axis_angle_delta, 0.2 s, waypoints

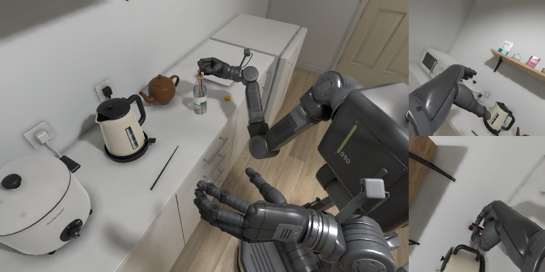R 346 -617 248, 99 14 10, 14 -99 -2, 0, tips 18 36 106, 19 53 108, 6 44 67, -10 41 60, -21 40 55. L 443 23 412, 37 -91 -18, -89 -29 -36, 96, tips 15 12 123, 21 -106 124, 4 -106 125, -13 -107 122, -28 -104 102. Camera 541 217 766, -17 -65 -74, -97 25 1

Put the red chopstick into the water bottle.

right position: -0.1 0.0 -0.8; thumb: 0.1 0.3 -0.2; index: 0.1 -0.3 -0.2; middle: 0.0 0.0 0.0; ring: 0.0 0.1 -0.1; little: 0.0 0.1 0.0
left position: 0.1 0.1 -0.1; rotation: -0.96 0.13 0.26 0.3
